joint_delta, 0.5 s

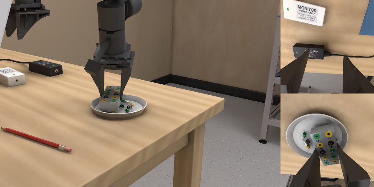R joints 22 27 91 49 84 -21, 430 -146 32, 17 18 -97, -69 72 1, 40. L joints 0 25 74 82 90 2, 397 296 122, -1 -1 -100, -3 100 -1, 75. Camera 12 -689 264, 65 69 -32, 73 -68 1

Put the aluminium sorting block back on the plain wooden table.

R518513452549518573496
